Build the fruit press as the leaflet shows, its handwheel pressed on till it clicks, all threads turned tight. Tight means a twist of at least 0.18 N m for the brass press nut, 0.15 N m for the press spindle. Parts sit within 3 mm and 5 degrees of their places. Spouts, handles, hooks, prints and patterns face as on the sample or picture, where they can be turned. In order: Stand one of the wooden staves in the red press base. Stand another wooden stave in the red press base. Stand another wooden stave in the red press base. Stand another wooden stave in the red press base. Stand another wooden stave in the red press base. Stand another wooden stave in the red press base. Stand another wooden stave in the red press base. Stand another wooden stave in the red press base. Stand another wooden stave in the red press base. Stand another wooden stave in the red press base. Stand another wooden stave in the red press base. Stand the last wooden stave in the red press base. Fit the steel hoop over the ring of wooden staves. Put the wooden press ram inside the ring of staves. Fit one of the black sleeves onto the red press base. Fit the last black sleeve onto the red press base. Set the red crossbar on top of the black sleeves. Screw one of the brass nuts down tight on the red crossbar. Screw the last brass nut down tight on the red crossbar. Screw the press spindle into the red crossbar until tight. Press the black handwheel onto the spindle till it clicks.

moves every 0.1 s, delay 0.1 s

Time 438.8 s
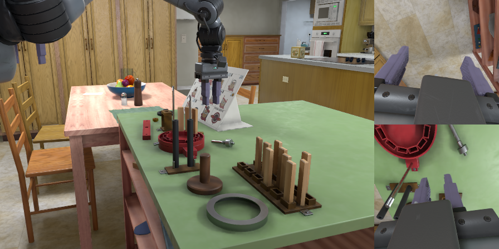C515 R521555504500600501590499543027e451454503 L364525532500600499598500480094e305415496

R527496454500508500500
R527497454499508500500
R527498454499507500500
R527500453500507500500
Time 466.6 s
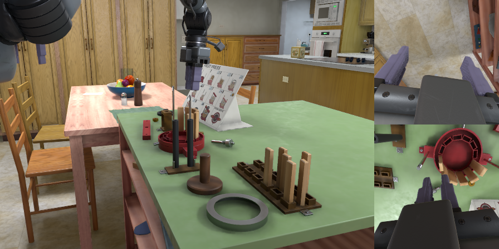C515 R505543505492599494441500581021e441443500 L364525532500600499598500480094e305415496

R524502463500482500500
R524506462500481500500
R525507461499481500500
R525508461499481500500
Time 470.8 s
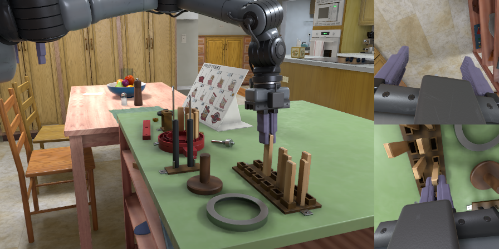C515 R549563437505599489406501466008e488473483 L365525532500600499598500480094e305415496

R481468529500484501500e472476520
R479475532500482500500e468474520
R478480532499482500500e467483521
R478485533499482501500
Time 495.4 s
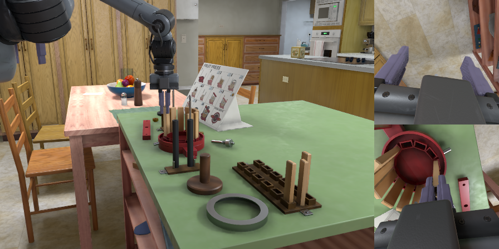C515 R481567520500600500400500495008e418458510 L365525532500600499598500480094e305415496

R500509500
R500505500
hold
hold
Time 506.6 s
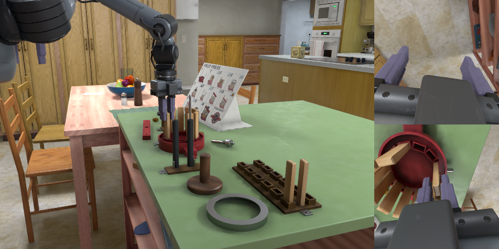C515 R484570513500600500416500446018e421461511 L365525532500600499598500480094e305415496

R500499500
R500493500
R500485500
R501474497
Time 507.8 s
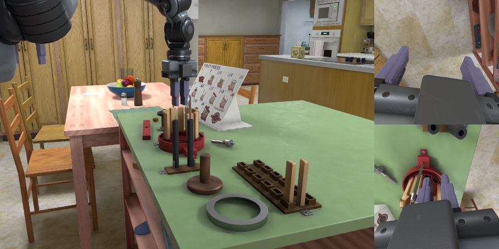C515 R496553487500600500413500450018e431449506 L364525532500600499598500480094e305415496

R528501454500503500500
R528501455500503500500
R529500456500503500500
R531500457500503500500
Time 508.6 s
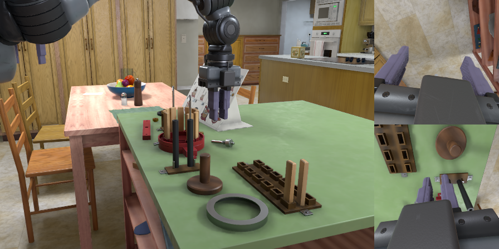C515 R522553448500600500409500458018e468451492 L364525532500600499598500480094e305415496

R535502460500502500500
R536503462500503500500
R537504462500503499500
R537506463500503499500
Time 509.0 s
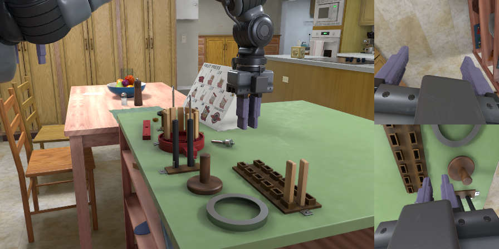C515 R538554430499600500408499461018e485454477 L365525532500600499598500480094e305415496

R537509464500503499500
R535513468500502500500e525512457
R531516472500502500500
R521516482500502499500
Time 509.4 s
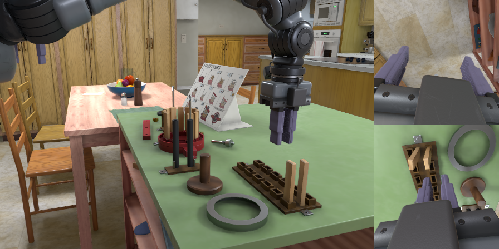C515 R553559415499600500406499465018e497460459 L365524532500600499598500480094e305415496

R510514492
R504508499
hold
hold
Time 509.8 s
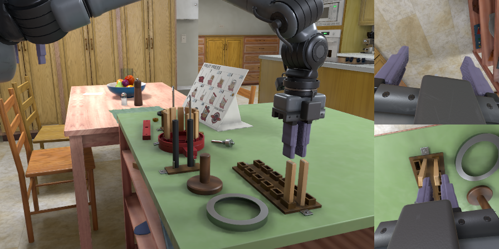C515 R558564411500600500406500466018e501464451 L364525532500600499598500480094e305415496

hold
R500505500500502500500
R500511500500505500500
R500516500
R500518500
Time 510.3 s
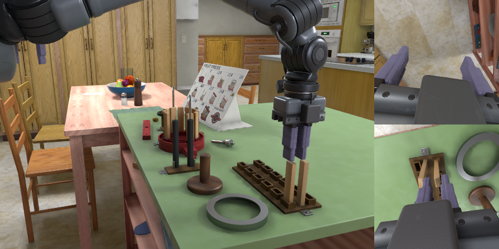C515 R558566411500600500405500469018e502465451 L365525532500600499598500480094e305415496

R500517500
R500513500
R500508500
hold
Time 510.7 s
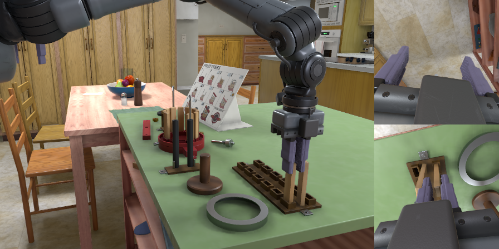C515 R558573411500600500405500470018e503468450 L364525532500600499598500480094e305415496

hold
R500499500500500500482
hold
R500500500
hold
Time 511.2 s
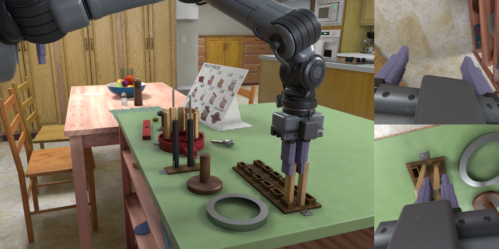C515 R558574411500600500405500470018e503469449 L365525532500600499598500480094e305415496

hold
hold
R500499500
R500493500
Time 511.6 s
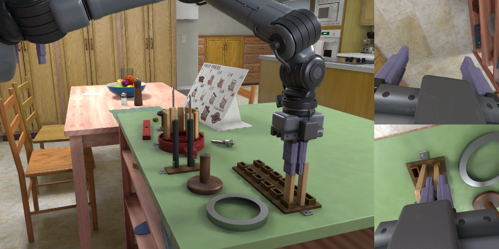C515 R558574411500600500405500470008e503469449 L365525532500600499598500480094e305415496

R500485500
R498472502
R495461505500499500500
R488457512500497500500
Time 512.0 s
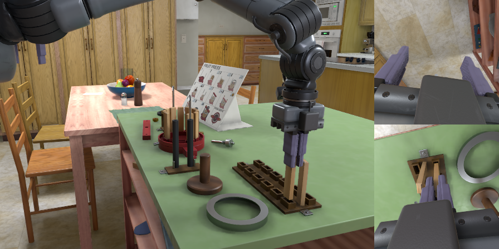C515 R557567411500600500405500470008e502465451 L364525532500600499598500480094e305415496

R480458518500495501500e480473526
R474463524500493501500e476475531
R470469528500492501500e473479535
R467475531500491501500
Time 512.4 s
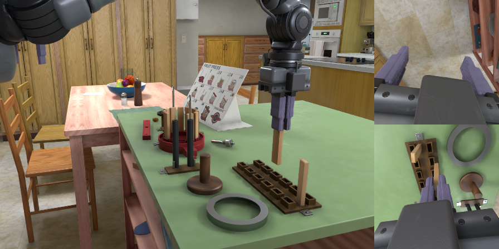C515 R550549419501600500407501464008e493454462 L365525532500600499598500480094e305415496

R465480534500491501500
R465484536500490501500
R466487538500490501500e461482530
R467489539500490501500e458480526
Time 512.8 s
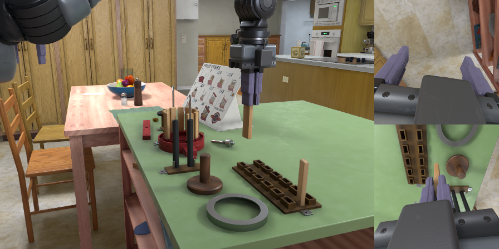C515 R535539434500600500413501451008e480449479 L365525532500600499598500480094e305415496

R467491540500490500500e458488527
R468493541500490500500
R469494542500490501500
R470494543500490501500
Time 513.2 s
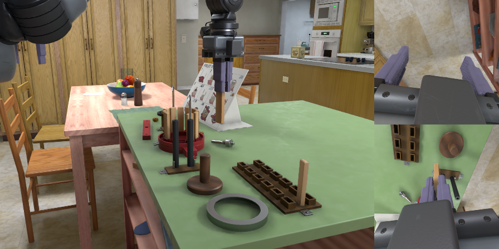C515 R521535451501600500421501438008e461443491 L364525532500600499598500480094e305415496

R471494543500490500500
R472494544500490500500e457496512
R474494545500490501500e458487502
R475495545500490501500e462489500
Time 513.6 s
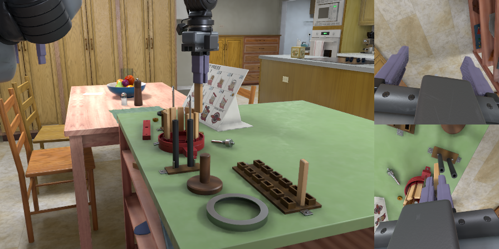C515 R508532471501600500432500427008e442443500 L364525532500600499598500480094e305415496

R476497545500490500500e465498503
R477501546500490500500e469504506
R478507546501490500500e475507506
R481516543501491500500
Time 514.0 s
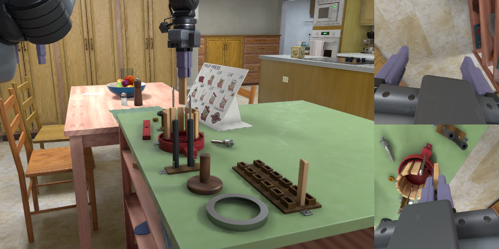C515 R497531491500600499444499417008e426441501 L364525532500600499598500480094e305415496

R485525537500493500500e490510506
R490535525500495500500e500509505
R495544513501497500500e506516510
R499547504e510523513
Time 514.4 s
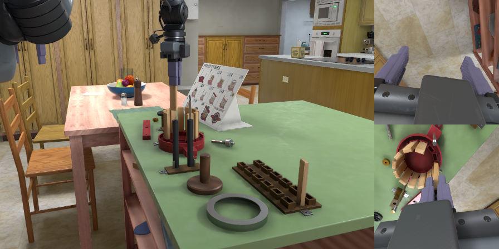C515 R491542507500600499453499412008e421445504 L364525532500600499598500480094e305415496

R500544500e510524512
R500532499
R500520500
R501509500
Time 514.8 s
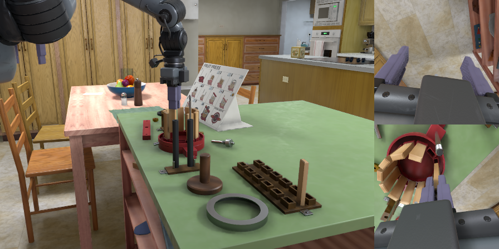C515 R490560507500600500454500411008e425455509 L364525532500600499598500480094e305415496

hold
hold
hold
R500504501
R500509501
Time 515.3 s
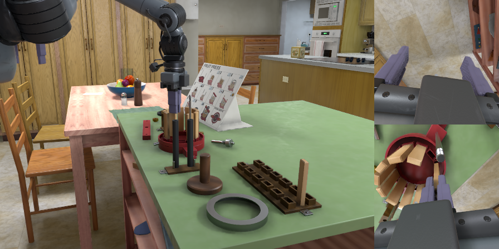C515 R490563507500600500454500411008e426456509 L365525532500600499598500480094e305415496

R500512500
R500513500
R500512500
R500510500
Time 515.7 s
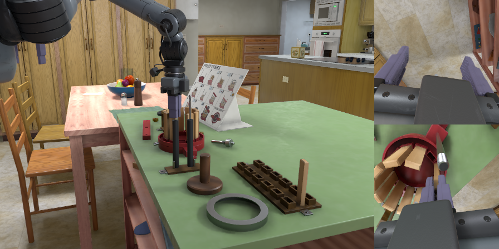C515 R491567508500600500454500411008e427460511 L365525532500600499598500480094e305415496

hold
R500501500
hold
hold
R500501500500500500510
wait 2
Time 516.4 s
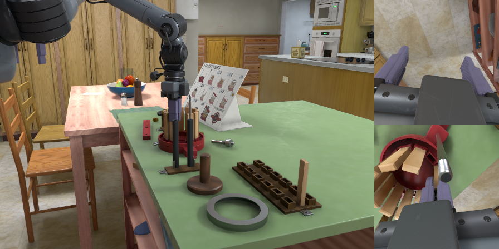C515 R491570508500600500454500411008e427461511 L365525532500600499598500480094e305415496

hold
hold
hold
R500496500
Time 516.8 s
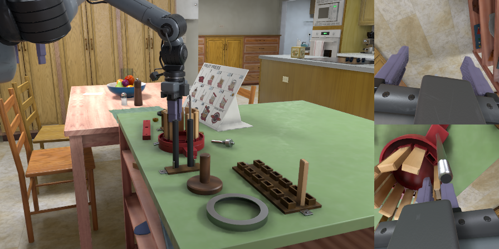C515 R491570508500600500454500411018e427461511 L365525532500600499598500480094e305415496

R500489500
R500477500
R500463499e492475490
R505455495500502500509e494470487
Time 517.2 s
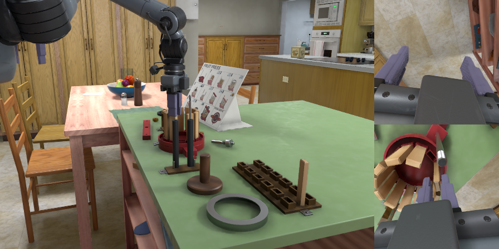C515 R490563507500600500454500411018e426458510 L364525532500600499598500480094e305415496

R511453487499504500500e500472486
R519459477499507500500
R526469468499510499500
R530479462499511499500
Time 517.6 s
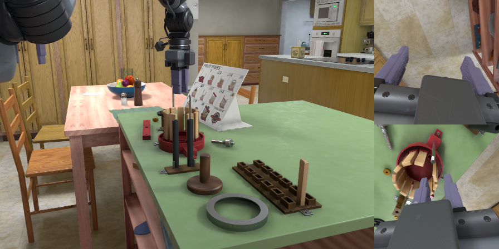C515 R497544500501600500447500415027e426446504 L364525532500600499598500480094e305415496

R532486460499512499500
R534493459499513499500e535493489
R535497458499513499500
R535500458499513499500
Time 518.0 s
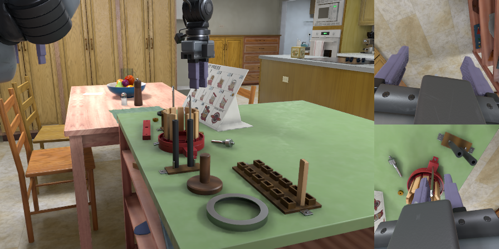C515 R511539482502600498432500427027e439442500 L364525532500600499598500480094e305415496

R534503458498513499500
R534506458498513498500
R534507458499513498500
R534507458499513499500e540503477
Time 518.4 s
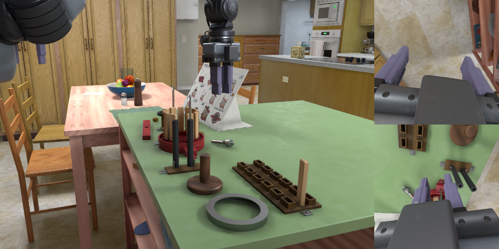C515 R526540464503600496419500442027e456443494 L364525532500600499598500480094e305415496

R534507458499513499500e539503474
R533508459499513499500e537507474
R533510459498513499500e536509472
R533511458498513499500
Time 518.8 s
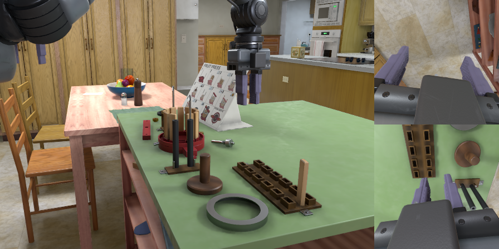C515 R540544445502600494409500459027e474445483 L364525532500600499598500480094e305415496

R533512459499512499500
R533515460499512499500
R532518461498512499500
R529523463498511499500
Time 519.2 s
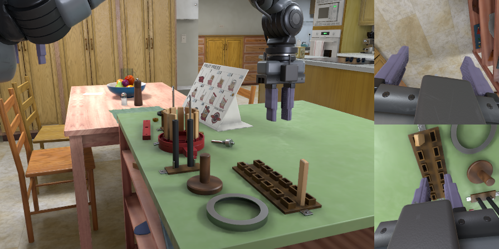C515 R555550427501600491403499477027e489451468 L365525532500600499598500480094e305415496

R525528469499510499500
R517527478499507499500
R509522489
R504514497500501499500
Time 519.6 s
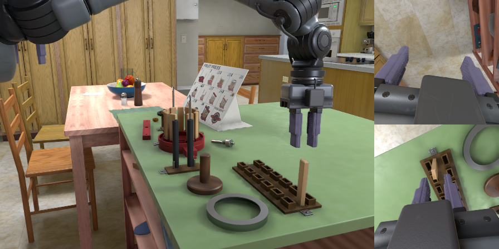C515 R564561415501599489401499490027e499460454 L365525532500600499598500480094e305415496

hold
hold
hold
R500505500
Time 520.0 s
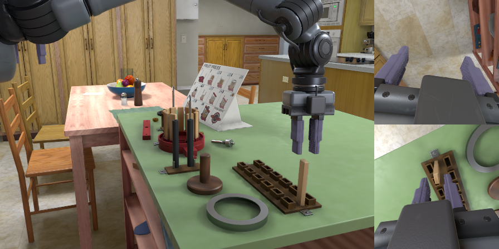C515 R565563414501599489400500490027e500463453 L365525532500600499598500480094e305415496

R500510500
R500517500
R500522500
R500520500
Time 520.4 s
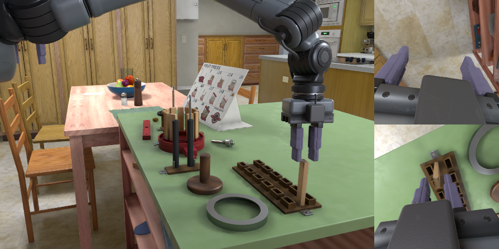C515 R565569414501599489400500490027e501465452 L365525532500600499598500480094e305415496

R500513500
R500506500
hold
hold
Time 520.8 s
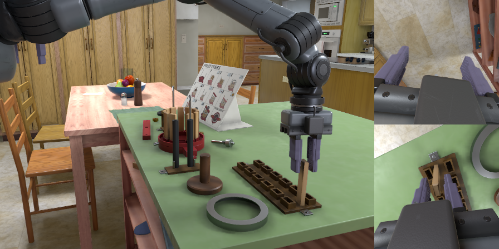C515 R565574414501599489400500490027e502469452 L364525532500600499598500480094e305415496

R500499500500500500473
hold
hold
hold
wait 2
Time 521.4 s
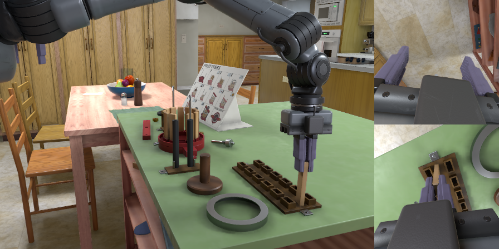C515 R565574414501599489400500490009e502468452 L365525532500600499598500480094e305415496

R500499500
R500493500
R499485500e496488501
R494472502500498500500
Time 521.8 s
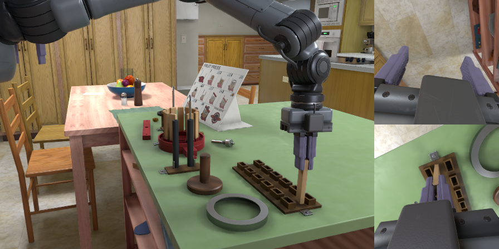C515 R565572414501599489400500490008e502468452 L364525532500600499598500480094e305415496

R487461503500496500500
R475461506500493501500
R464466509500489501500
R457473513500486501500
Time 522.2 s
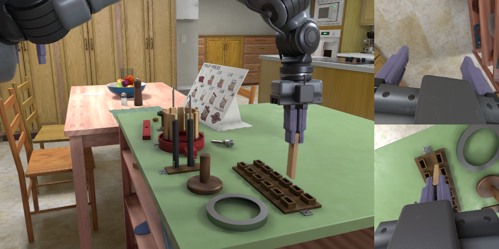C515 R557556416502599489402500482008e496458459 L365525532500600499598500480094e305415496

R454478517500484501500e469483539
R453482520500483501500e467486538
R453485522500483501500e465490538
R454488525500482501500e463494537
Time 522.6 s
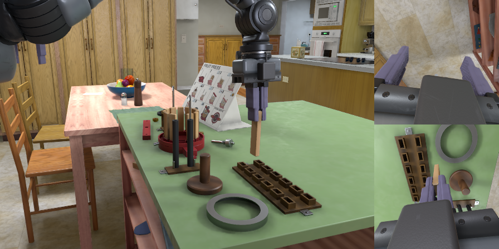C515 R537546424505599490409501459008e483450476 L365525532500600499598500480094e305415496

R456490528500481501500e460495535
R458490532500481501500e457496532
R461490534500481501500e455497529
R465491537500480501500e453498526
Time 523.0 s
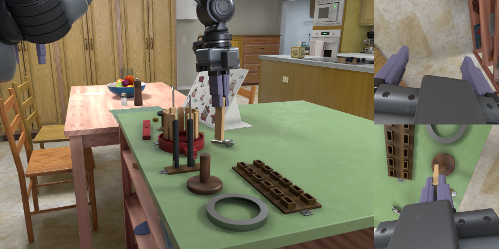C515 R518541437508599492424501435008e465448491 L365525532500600499598500480094e305415496

R469491539499480501500e451498522
R472490542500481501500
R475490544500481501500
R478490546500481500500
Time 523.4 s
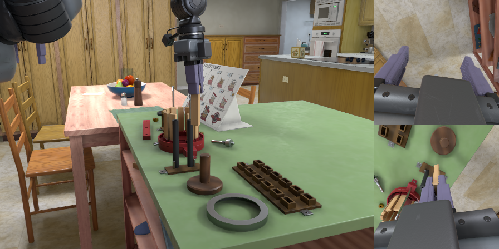C515 R505537455509599494446500416008e444447501 L365525532500600499598500480094e305415496

R482491549500481500500
R486492551500482500500
R489494552500482500500e468501501
R492498554501482501500e476500500
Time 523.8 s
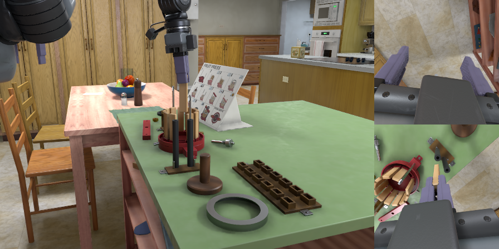C515 R498533477511599496472499404008e424448506 L365525532500600499598500480094e305415496

R495503554501483501500e485495496
R498511551500484500500e492499498
R500519546501486500500
R501532532501491500500
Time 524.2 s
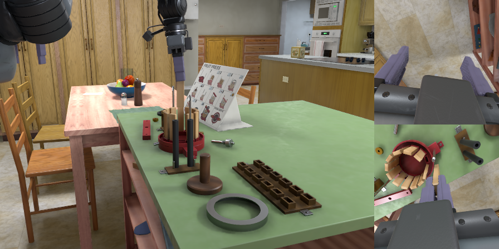C515 R496536500511599499497499400008e416448505 L365525532500600499598500480094e305415496

R501542518501495500500
R501547506
R501546501500499499500e508524510
R500535499
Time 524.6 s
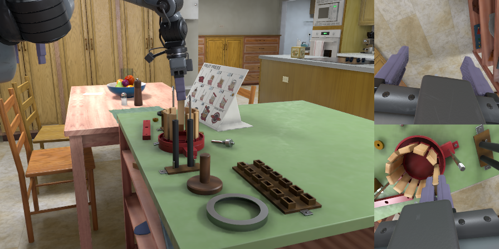C515 R496554507510599500504500400008e419458510 L364525532500600499598500480094e305415496

R500521499
R501510499
hold
hold
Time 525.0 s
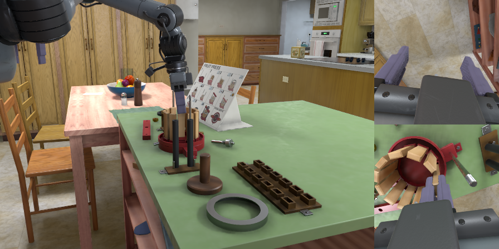C515 R496563507511599500505500400008e421464512 L365525532500600499598500480094e305415496

hold
R500504500
R500508500
R499512499
R500513500
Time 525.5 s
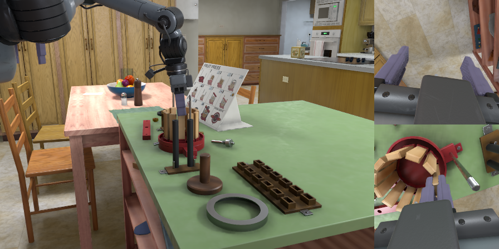C515 R496565507511599500505500400008e421465513 L365525532500600499598500480094e305415496

R500511500
R500510500
R500505500
hold
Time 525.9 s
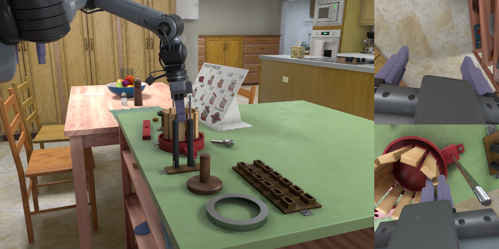C515 R496570507511599500505500400008e422468514 L364525532500600499598500480094e305415496

hold
R500500500500500500510
hold
hold
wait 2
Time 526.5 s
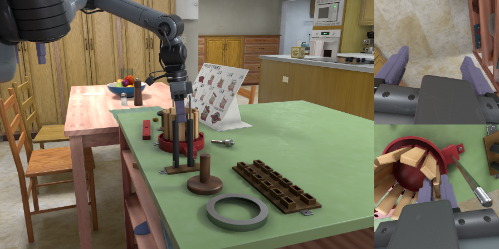C515 R496570507511599500505500400018e422469514 L365525532500600499598500480094e305415496

hold
R500497500
R500490500
R500479500
